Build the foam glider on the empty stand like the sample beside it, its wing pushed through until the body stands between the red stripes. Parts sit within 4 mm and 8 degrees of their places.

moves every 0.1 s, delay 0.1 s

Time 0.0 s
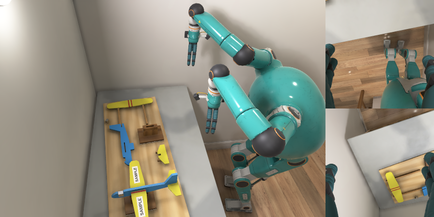C545 R541674523500600500487500401126t500425646i512574647m488574647e592646478 L554693425500600501513499599126t500575645i512426647m488426647e581648358

hold
R499504500e493512500 L500504500e493511500
R499513500500500499500e488526499 L499512501500500499500e483531500
R498522500e490530499 L498521500e476548500
R499525500e495526498 L499525500e476553501
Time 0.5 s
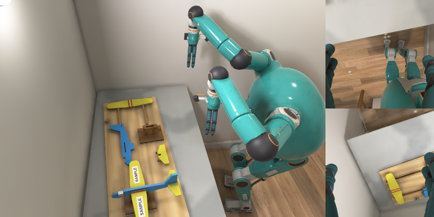C545 R541677523500600500487500401126t500425646i512574647m488574647e589652478 L554695425500600500513500599126t500575645i512426647m488426647e578654358

R501522500e498522497 L501524500501500500500e479550502
R502519500e499519497 L502520501e481546504
R501514500e500516499 L501514500e482541507
R501507500500500501500e500511501 Le484531508
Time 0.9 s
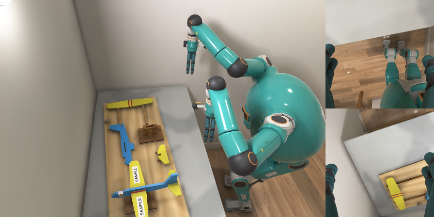C545 R541688523500600500487500401126t500425646i512574647m488574647e588662477 L554706425501600501513499599126t500575645i512426647m488426647e569676359

R501500500 L500501500500500501500
hold
L501500500
hold
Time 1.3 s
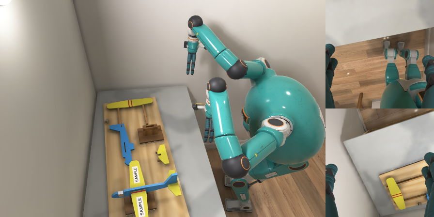C545 R542688523499600500487500401126t500425646i512574647m488574647e588665477 L554707425499600501512499599126t500575645i512426647m488426647e565684360

hold
B502501504
B505504513
B509509526
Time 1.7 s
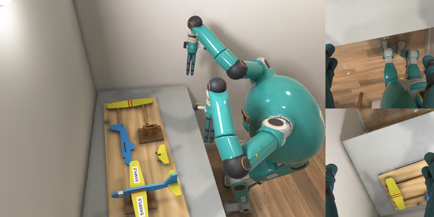C545 R541689522499600499488499401126t500425646i512574647m488574647e588665477 L554707424500600501512500599126t500575645i512426647m488426647e565684360

B513513538
B517517549
B520520558
B522522565
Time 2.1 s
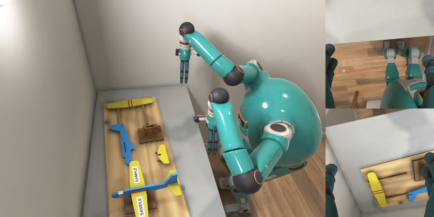C545 R528689502500600499501499400126t500425646i512574647m488574647e581665465 L553707406500600500499500600126t500575645i512426647m488426647e571684346

B524524570
B525526574
B526526576
B526526576
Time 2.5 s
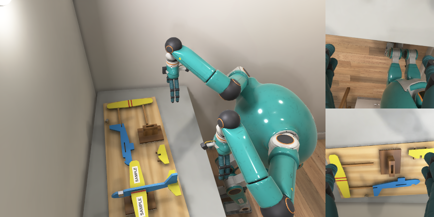C545 R514689470500600499519499402126t500425646i512574647m488574647e572665440 L556707380499600500480499598126t500575645i512426647m488426647e588684322

L500500500 B524525573
B523524569
B521522563
B518518554
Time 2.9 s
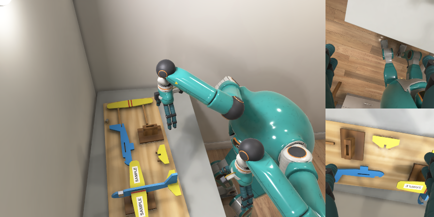C545 R505689423500600500543500410126t500425646i512574647m488574647e569665412 L568707347499600501457499590126t500575645i512426647m488426647e610684301

B515515544
B512511533
B507507521
B503503509
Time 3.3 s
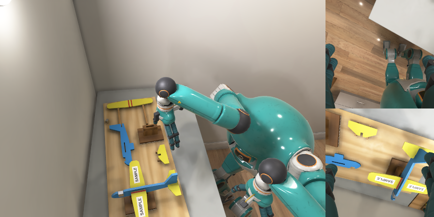C545 R505689399500600500554500416126t500425646i512574647m488574647e570665395 L577707332499600501446499584126t500575645i512426647m488426647e626684290

hold
hold
hold
hold
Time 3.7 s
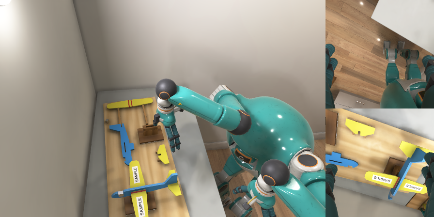C545 R505689399500600499554500416126t500425646i512574647m488574647e570665393 L578707331499600500445499584126t500575645i512426647m488426647e628684289

hold
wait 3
R499500501
R497500503500500501500
R495499504500499502500
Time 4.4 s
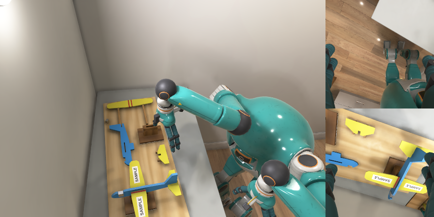C545 R505689399500600499554500416126t500425646i512574647m488574647e570665393 L578707331499600500445499584126t500575645i512426647m488426647e628684289

R493499505500499502500e494504499
R491499507501499503500e492506498
R490499509501498503500e492506498
R489498511501498504500e492504499
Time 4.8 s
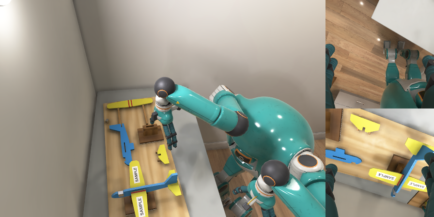C545 R501688401496600500556502417126t500425646i512574647m488574647e568666393 L578707331499600500445499584126t500575645i512426647m488426647e628684289

R488499512501498504500e491505499
R487498513502498505500e489508498
R486497514503497506500e488509498
R485496516503496506500e487508499
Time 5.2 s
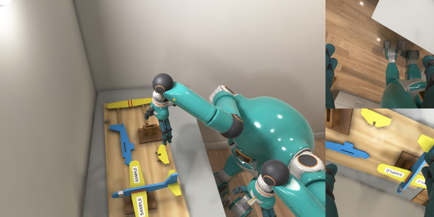C545 R497688406490600501558507419126t500425646i512574647m488574647e564669392 L578707331499600500445499584126t500575645i512426647m488426647e628684289

R485495517504496506500e487509499
R484495519505496507500e486510499
R484495520506496508500e485512499
R485493521507495508500e484515499
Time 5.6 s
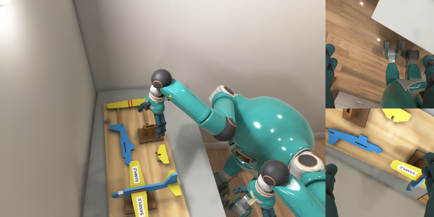C545 R489685415479597507562519424126t500425646i512574647m488574647e558673392 L578707331499600500445499584126t500575645i512426647m488426647e628684289

R486492521509495508500e485516499
R486491522510494509500e483516500
R487489522512493509500e483519500
R488488521514493509500e482520501
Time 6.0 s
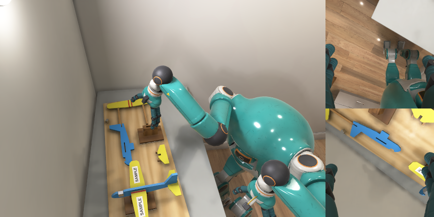C545 R482681424465592518564537433126t500425646i512574647m488574647e551679392 L578707331499600500445499584126t500575645i512426647m488426647e628684289

R490487519515493508500e484522501
R492485518517493508500e483522502
R493484516519492508500e483525503 Le500500500
R495483513521491507500e483527504
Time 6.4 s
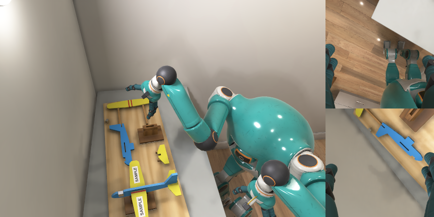C545 R478676432453583532565556449126t500425646i512574647m488574647e544688392 L578707331499600500445499584126t500575645i512426647m488426647e628684289

R497482510524491506500e484528505
R499482506526491506500e485529506
R501482501527491505500e484531508
R503482496529491503500e485531509
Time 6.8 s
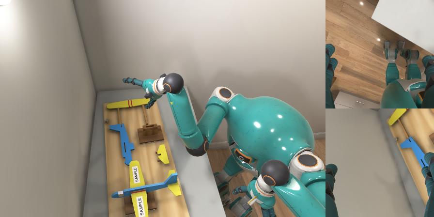C545 R476667437439559552563577487126t500425646i512574647m488574647e537700395 L578707331499600500445499584126t500575645i512426647m488426647e628684289

R504484490531491502500e487532510
R507485484533491502500e489534511
R516484481529495505500e492531510
R530480480518500513500e496522507
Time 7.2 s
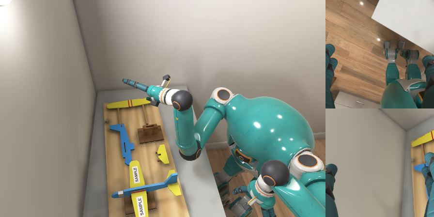C545 R479659432429529564559575531126t500425646i512574647m488574647e531715399 L578707331499600500445499584126t500575645i512426647m488426647e628684289

R543477480506502521500e499513504
R550479482500502525500e498509504
R548483486500504527500e491509509
R538487490502508529500e477508520
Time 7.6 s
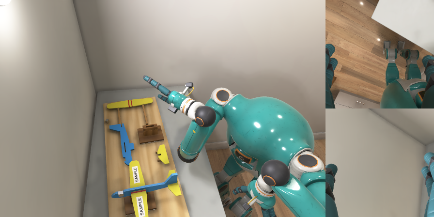C545 R498649424427499568534586538126t500425646i512574647m488574647e530722401 L578707331499600500445499584126t500575645i512426647m488426647e628684289

R530492492504511530500e467508530
R525499490506512530500e464507536
R521507487509511529500e466507539
R521513487512513527500e467505543
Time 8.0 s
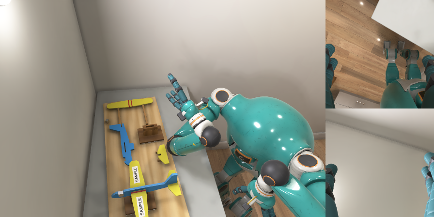C545 R511646420447464576500590543126t500425646i512574647m488574647e518725413 L578707331499600500445499584126t500575645i512426647m488426647e628684289

R527516494515526520500e469498544
R534518501513543512500e472492543
R536523502507552509500e475486542
R532530497501553509500e478483542
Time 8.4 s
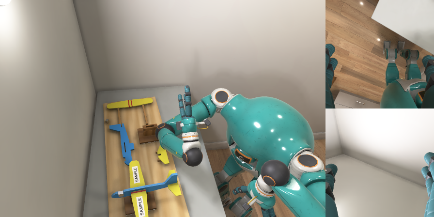C545 R525653418497439579503579561126t500425646i512574647m488574647e505725431 L578707331499600500445499584126t500575645i512426647m488426647e628684289

R527538493496550512500e481481542
R523542491492545515500e485480538
R521541491489537520500e489477532
R521538490487530523500e493476523
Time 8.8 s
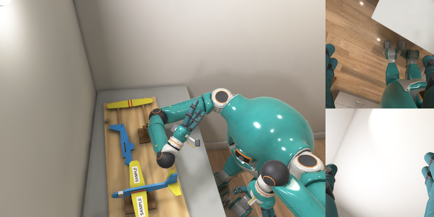C545 R538670414560450562527586544126t500425646i512574647m488574647e497718449 L578707331499600500445499584126t500575645i512426647m488426647e628684289

R518538489486525525500e495476519
R510540489485521527500e496475517
R500542490484518527500e497475517
R492542491484516527500e498476517
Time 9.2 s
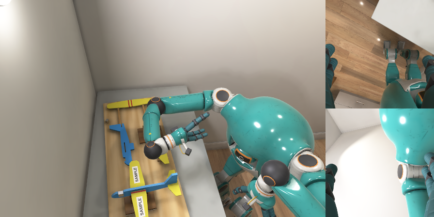C545 R544688409591490541503598518126t500425646i512574647m488574647e494708459 L578707331499600500445499584126t500575645i512426647m488426647e628684289

R484541492485513527500e500478519
R476540494486511527500e501478518
R470537496486509527500e501480517
R465534499487507527500e501483516
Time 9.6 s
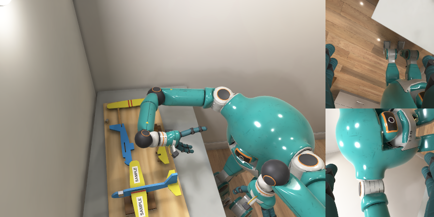C545 R536707406592534520466594499126t500425646i512574647m488574647e494698466 L578707331499600500445499584126t500575645i512426647m488426647e629683289

R460529502489505526500e502484518
R457524505490503525500e503485516
R455521508492502525500e504484516
R455519510494501524500e504486515
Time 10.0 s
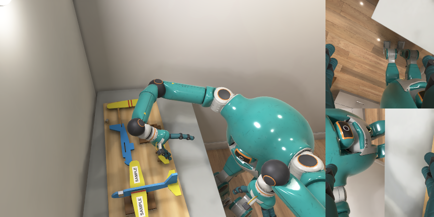C545 R518720407573568506433573488126t500425646i512574647m488574647e495691474 L578707331499600500445499584126t500575645i512426647m488426647e628684289

R455514512495500523500e505488517
R455510514496500522500e505489516
R457507516497499520500e505490515
R459504517498499518500e505491514
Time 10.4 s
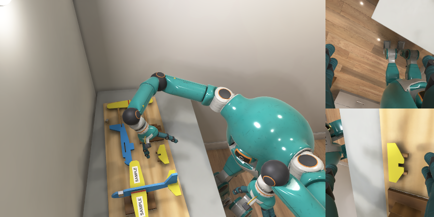C545 R498727412547588500413546484126t500425646i512574647m488574647e497686480 L578707331499600500445499584126t500575645i512426647m488426647e628684289

R461502518499499517500e504492511
R464501518501498516500e504494510
R467499518501498515500e504496511
R471498517501499513500e504495510
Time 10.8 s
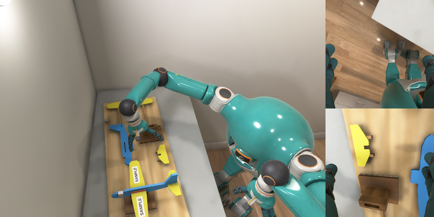C545 R481727420524597501405524481126t500425646i512574647m488574647e499683486 L578707331499600500445499584126t500575645i512426647m488426647e628684289

R474497517502499511500
R477497515502499510500
R480497514502499509500
R484496512501499507500
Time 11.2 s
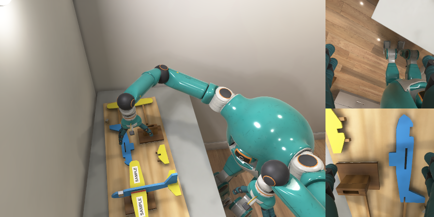C545 R469726427508600503402508480126t500425646i512574647m488574647e500681490 L578707331499600500445499584126t500575645i512426647m488426647e628684289

R487496510501499506500
R490497507501499505500
R493499505501499503500
R496500503501500502500
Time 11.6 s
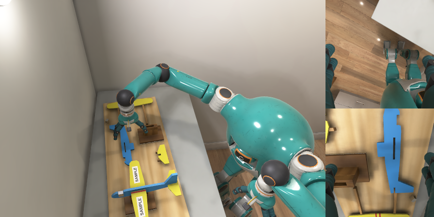C545 R464725431500600505402501479126t500425646i512574647m488574647e501681492 L578707331499600500445499584126t500575645i512426647m488426647e628684289

hold
hold
R499504500t500503500i500497500m500497500
R497510499t500512500i500488500m500488500e500499499
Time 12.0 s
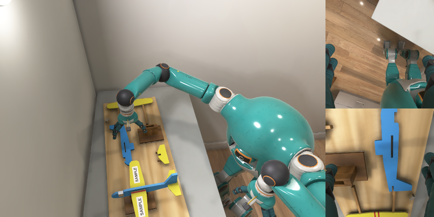C545 R463725432498600505402500479126t500425646i512574647m488574647e501681492 L578707331499600500445499584126t500575645i512426647m488426647e628684289

R495519499
R493525499t500510499i500489499m500489499
R492528499t500507499i500490499m500490499
R493527498t500506500i500489500m500489500
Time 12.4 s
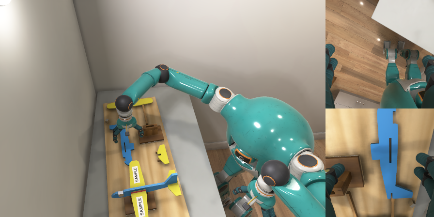C545 R460734431499600505402500479105t500438646i512560647m488560647e501682492 L578707331499600500445499584126t500575645i512426647m488426647e628684289

R495521499t500506500i500489500m500489500
R496513500t500506500i500494500m500494500
R498506500t500507500i500496500m500496500
Rt500500501
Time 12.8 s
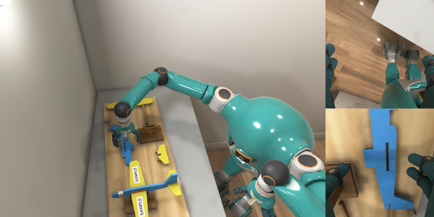C545 R458741431499600505402500479088t500444646i512550647m488550647e500685491 L578707331499600500445499584126t500575645i512426647m488426647e628684289

Rt500501500i500495500m500495500
R500500500t500503500i500499500m500499500
R500501500500500499500t500506499i500496500m500496500
R500509501500499499500t500506500
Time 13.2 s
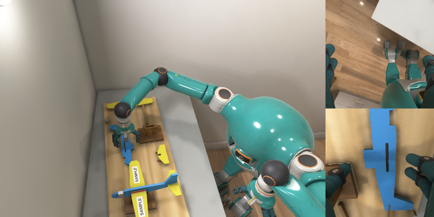C545 R458742431499600505402500479082t500448646i512547646m488547646e500686491 L578707331499600500445499584126t500575645i512426647m488426647e628684289

R499517501501499500500t500505500
R499521501
R500520501t500499500i500499500m500499500
R500514501500499500500t500503500i500496500m500496500
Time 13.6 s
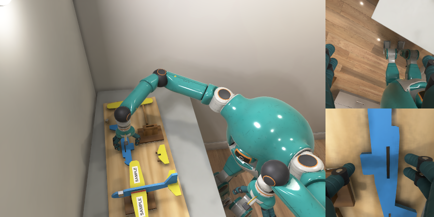C545 R458749431499600506402501478074t500453646i512544647m488544647e499688491 L578707331499600500445499584126t500575645i512426647m488426647e628684289

R500508501t500499500i500499500m500499500
R500504500t500505500i500496500m500496500
Rt500501500i500501500m500501500
hold
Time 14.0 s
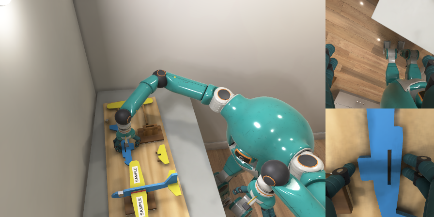C545 R458753431499600506403501477070t500455646i512542647m488542647e499689491 L578707331499600500445499584126t500575645i512426647m488426647e628684289

Ri500502500m500502500
Rt500504500i500495500m500495500 Lt500496500i500504500m500504500
Rt500505500i500495500m500495500 Lt500488500i500512500m500512500
R500501500500501500500i500495500m500495500 Lt500488500i500512500m500512500
Rt500505500i500495500m500495500 Lt500490500i500511500m500511500
R500500500t500505500 Lt500493500i500511500m500511500
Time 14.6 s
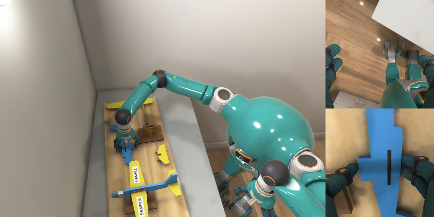C545 R458753431499600506402501478063t500459646i512539647m488539647e499689491 L578707331499600500445499584112t500565646i512436647m488436647e628684289

R500497500i500497500m500497500 Lt500494500i500511500m500511500
R500492500t500508498i500495499m500494499 Lt500494500i500511500m500511500
R501485499501502499500t500511498i500492499m500492499 Lt500494500i500511500m500511500
R503478499502505499500 Lt500493500i500511500m500511500
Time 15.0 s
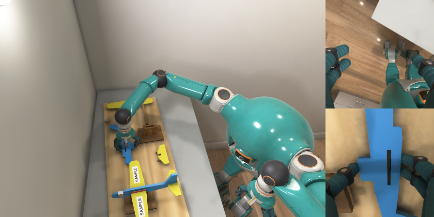C545 R458751431499600506402501478059t500461646i512537647m488537647e499689491 L578707331499600500445499584092t500557646i512448647m488448647e628684289

R506475498504511498500t500511499i500490499m500490499 Lt500492500i500511500m500511500
R508475497505517496500i500490499m500490499e499488487 Lt500491500i500511500m500511500
R511478495507523494500t500511499i500490499m500490499 Lt500491500i500512500m500512500
R513482495509527494500t500511498 L500500501t500491500i500512500m500512500
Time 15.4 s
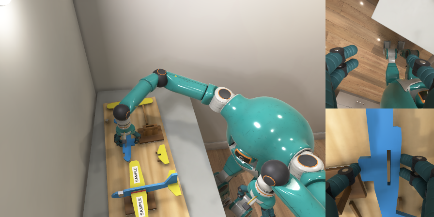C545 R460741431504599511400505494055t500463645i512536647m488536647e499685487 L578707331499600500445499584071t500549646i512461647m488461647e628684289

R514485495509528494500t500510498i500493499m500492499 L499498506499503501500t500492500i500511500m500511500e497494502
R514485495509529494500t500507499i500495499m500495499 L497496513497506501500t500490500i500506500m500506500e492488504
R515485495509530493500t500504499i500496499m500496499 L494493525495510502500t500488500i500504500m500504500e483480508
R515487496509529493500t500503500i500498500m500498500e500492486 L492490535493514503500t500488500e474474513
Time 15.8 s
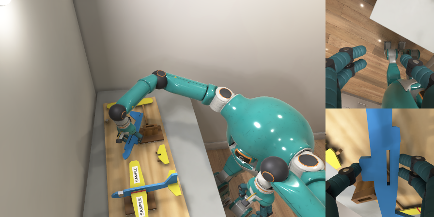C545 R467733429519596519408511536053t500464645i512534647m488534647e497682480 L577706334498600498449501586049t500539646i512473647m488473647e626681290

R514489496509529494500t500502500i500499500m500499500e501490489 L490487544492519504500t500498499i500504499m500504499e468466520
R514491496509530494500t500501500e502489491 L489485551491522504500t500496498i500506498m500506498e465458528
R514493496509530493500m500499500e502492494 L489485553490522504500t500497500i500501500m500501500e463458534
R514493496509529493500i500499500 L489485552490522504500t500496500i500498500m500498500e460466538
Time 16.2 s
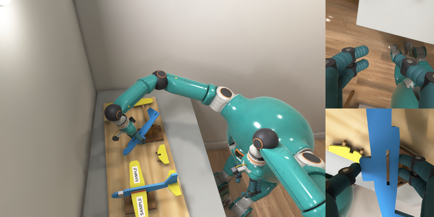C545 R474728427537591519434511574054t500464645i512534647m488535647e498679475 L573701352491599488474510596037t500530645i512477646m488477646e613667299

R515493496509529493500t500501500 L488487549490523504500i500497501m500497501e461474540
R515494496509529494500t500503500i500498500m500498500 L487488545490523505500
R515494497509529494500 L486491539489524505500
R515493497509530493500 L485493534489526505500
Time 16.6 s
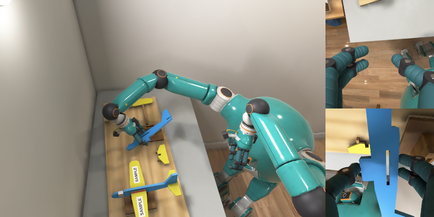C545 R480725425553584511473504596054t500463645i512535647m488535647e498678475 L567695373479595477506525597034t500527645i512475647m488475647e596654316

R515493497509530493500 L484496529489528505500
R515494496509529494500t500502500e505495518 L483498525488528506500
R515494496509529494500e507494521 L483499523488528506500
R515495497509530493500t500501500i500499500e507495522 L484499522488528506500
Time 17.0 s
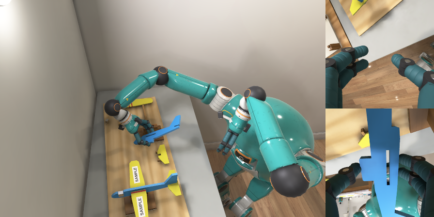C545 R487722423562578496517491598054t500464646i512535647m488535647e500677482 L560693386461588472540543581034t500527645i512475647m488475647e586651330

R515497497509530493500m500499500e508498525 L483499522488528505500
R515498497509530493500e509500527 L483499522488528505500
R515500497509529493500e510502528 L482500520488528506500
R516501497509529493500 L480502517488529506500
